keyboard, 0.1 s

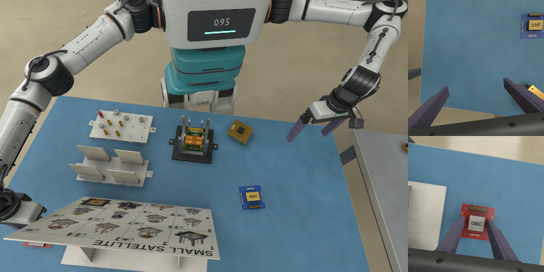R -427 728 86, -1 99 -17, -100 0 8, 52. L 414 615 388, 0 100 0, -97 0 -23, 128. Base. Camera 1603, 7 86 51, 100 -8 0

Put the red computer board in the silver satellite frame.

R> f2
